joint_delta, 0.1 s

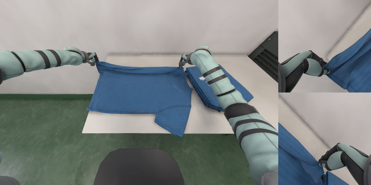R joints 53 41 -19 81 53 -80 51, 685 -290 99, 18 -1 -98, 98 -4 18, 0, tips 13 34 104, 18 40 105, 3 39 105. L joints 94 62 -103 72 65 -21 61, 719 298 98, 28 -4 -96, -95 13 -28, 0, tips 13 -35 105, 19 -44 106, 3 -38 105. Torso joints 206. Base. Head 0 45. Camera 163 0 517, 58 0 -82, 0 -100 0

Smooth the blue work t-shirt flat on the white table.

R473504501529501490514500t506540471i496472481m502486491 L471511532523434488548500t507457469i495531481m502515490 B500500500 E500499
